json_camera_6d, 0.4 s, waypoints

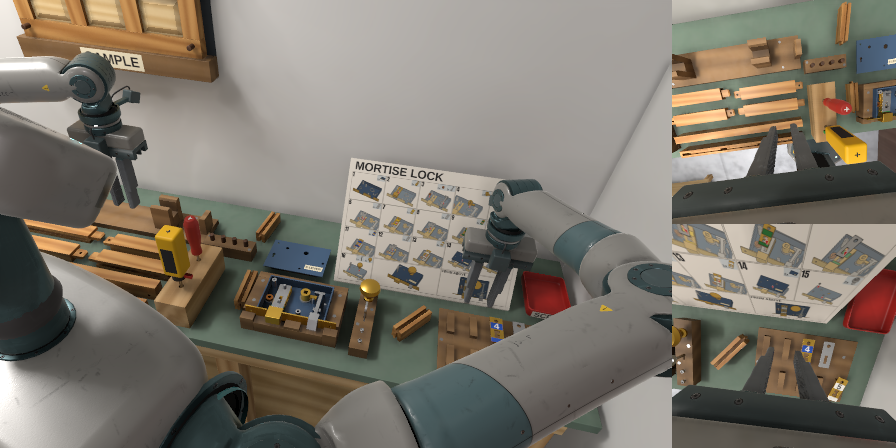R 307 157 951, -6 77 63, 98 18 -12, 37. L -439 -51 930, -5 78 63, 98 17 -13, 24. Base. Camera 805, 5 -77 -64
{"right": {"position": [0.307, 0.157, 0.951], "rotation": [0.206, -0.607, 0.767, 0.977, 0.176, -0.123], "gripper": 0.037}, "left": {"position": [-0.439, -0.051, 0.930], "rotation": [0.208, -0.608, 0.766, 0.977, 0.170, -0.130], "gripper": 0.024}, "base": [0.000, 0.000, 0.000]}

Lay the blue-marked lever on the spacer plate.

{"right": {"position": [0.362, 0.199, 0.978], "rotation": [0.207, -0.608, 0.766, 0.977, 0.170, -0.129], "gripper": 0.037}, "left": {"position": [-0.439, -0.051, 0.930], "rotation": [0.208, -0.607, 0.767, 0.977, 0.170, -0.130], "gripper": 0.024}, "base": [0.000, 0.000, 0.001]}
